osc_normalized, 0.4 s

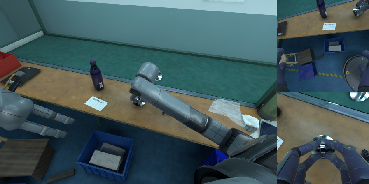R 616 -304 57, 39 -6 -92, -34 -94 -8, 6, tips 22 -13 175, 22 13 175, -22 10 174, -22 -10 174. L 519 130 279, 50 -15 -85, -68 -68 -28, 151, tips 23 115 156, 22 -116 159, -22 -117 158, -22 117 158. Camera 123 -39 639, 64 -34 -69, -47 -88 0

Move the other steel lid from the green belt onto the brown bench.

[0.001, -0.004, -0.060, 0.000, 0.000, 0.000, 1.00, 0.000, 0.000, 0.000, 0.000, 0.000, 0.000, 0.000, 0.000, 0.000, 0.000, 0.000, 0.000, 0.000, 0.000, 0.000, 0.000, 0.000, 0.000, -1.00, 0.000, 0.000, 0.000, 0.000, 0.000, 0.000, 0.000, 0.000, 0.000, 0.000, 0.000, 0.000]
